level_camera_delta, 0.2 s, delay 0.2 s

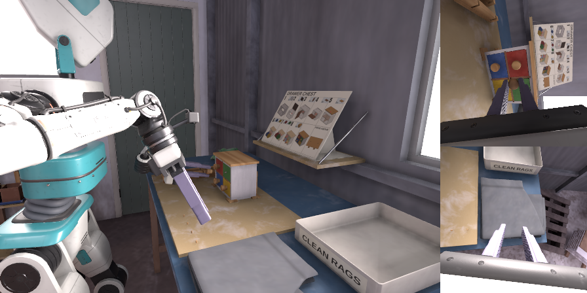R -40 265 509, 47 88 -6, 16 -16 -97, 40. L -58 331 1003, 91 23 35, 21 -97 8, 25. Base. Camera 448, 0 22 98, 100 0 0

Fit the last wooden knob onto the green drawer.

R500500500500500500500 L546498465509501476495 B500500500
